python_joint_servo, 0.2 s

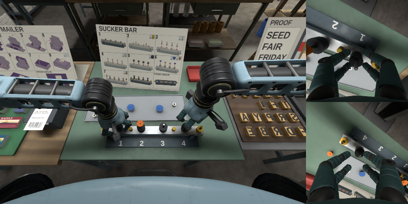R joints 99 53 -100 138 -89 84 142, 316 -139 135, 0 0 -100, -54 84 0, 28, tips 19 -22 131, 19 22 131, -19 22 131, -19 -22 131. L joints 88 52 -103 138 -101 82 -160, 309 139 80, 0 1 -100, -40 92 0, 28, tips 19 22 131, 19 -22 131, -19 -22 131, -19 22 131. Torso joints 734. Base. Head 0 57. Camera 123 0 561, 54 0 -84, 0 -100 0
right.servo_j([1.733, 0.920, -1.753, 2.411, -1.551, 1.465, 2.482])
right.gripper.move(0.028)
right.move_thumb(0.019, -0.022, 0.131)
right.move_index(0.019, 0.022, 0.131)
right.move_middle(-0.019, 0.022, 0.131)
right.move_ring(-0.019, -0.022, 0.131)
left.servo_j([1.542, 0.912, -1.789, 2.404, -1.767, 1.428, -2.797])
left.gripper.move(0.028)
left.move_thumb(0.019, 0.022, 0.131)
left.move_index(0.019, -0.022, 0.131)
left.move_middle(-0.019, -0.022, 0.131)
left.move_ring(-0.019, 0.022, 0.131)
torso.move(0.734)
base.move(0.000, 0.000, 0.000)
head.move(-0.002, 1.000)

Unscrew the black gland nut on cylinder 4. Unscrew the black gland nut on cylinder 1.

right.servo_j([1.697, 0.896, -1.778, 2.413, -1.604, 1.443, 2.765])
right.move_index(0.019, 0.022, 0.132)
right.move_middle(-0.019, 0.022, 0.132)
right.move_ring(-0.019, -0.022, 0.132)
head.move(-0.004, 1.000)
